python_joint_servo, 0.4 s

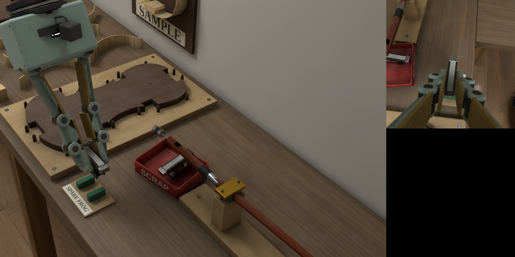R joints 0 49 102 -50 41 -47, 820 -162 82, 1 -50 -87, -100 0 -1, 16. Torso joints 161. Camera 547 -731 657, 51 58 -64, 78 -62 5
arm.servo_j([-0.008, 0.863, 1.778, -0.878, 0.707, -0.821])
arm.gripper.move(0.016)
torso.move(0.161)

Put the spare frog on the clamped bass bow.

arm.servo_j([0.027, 0.863, 1.609, -0.758, 0.815, -1.023])
arm.gripper.move(0.013)
